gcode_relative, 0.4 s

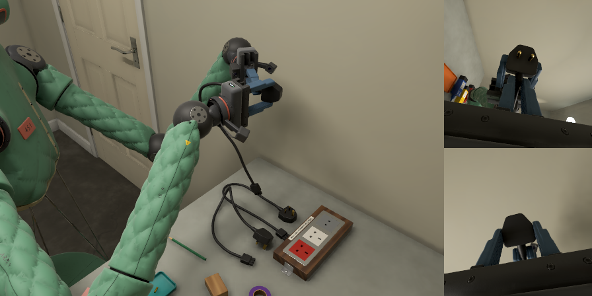R 814 -231 1241, 91 42 3, 0 7 -100, 49. L 793 -196 1243, 5 -100 -5, 1 -5 100, 11. Camera 594 -1009 1656, 11 80 -58, 99 -14 -1

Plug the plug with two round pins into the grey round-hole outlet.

T1 G91 G1 X0.0 Y0.1 Z0.0 A0.0 B0.0 C0.0 S39.4
T2 G91 G1 X0.0 Y0.1 Z0.0 A0.0 B0.0 C0.0 S27.3
